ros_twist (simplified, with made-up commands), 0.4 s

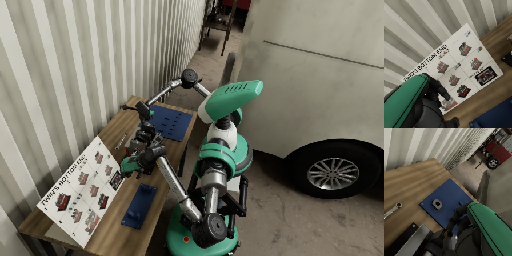R 512 -119 179, 0 -1 -100, 17 -98 1, 3, tips 16 33 107, 19 58 109, 6 45 63, -10 42 56, -22 42 51. L 381 340 281, 0 1 -100, -100 1 0, 22, tips 15 -21 124, 15 -72 125, 6 -43 74, -10 -40 66, -21 -39 60. Base. Camera 96 935 1112, 9 -77 -63, -96 -23 14

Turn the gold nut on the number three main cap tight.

right_twist: {linear: {x: 0.005, y: -0.003, z: 0.010}, angular: {x: 0.00, y: 0.00, z: 1.83}}
right_gripper: {position: 0.009}
right_thumb: {thumb_x: 0.001, thumb_y: -0.010, thumb_z: -0.001}
right_index: {index_x: -0.002, index_y: 0.010, index_z: -0.002}
right_middle: {middle_x: 0.000, middle_y: 0.000, middle_z: 0.000}
right_ring: {ring_x: 0.000, ring_y: 0.000, ring_z: 0.000}
right_little: {little_x: 0.000, little_y: 0.000, little_z: 0.000}
left_twist: {linear: {x: 0.000, y: 0.000, z: 0.000}, angular: {x: 0.00, y: 0.00, z: 0.00}}
left_gripper: {position: 0.022}
left_thumb: {thumb_x: 0.000, thumb_y: 0.000, thumb_z: 0.000}
left_index: {index_x: 0.000, index_y: 0.000, index_z: 0.000}
left_middle: {middle_x: 0.000, middle_y: 0.000, middle_z: 0.000}
left_ring: {ring_x: 0.000, ring_y: 0.000, ring_z: 0.000}
left_little: {little_x: 0.000, little_y: 0.000, little_z: 0.000}
cmd_vel: {linear: {x: 0.000, y: 0.000}, angular: {z: 0.000}}
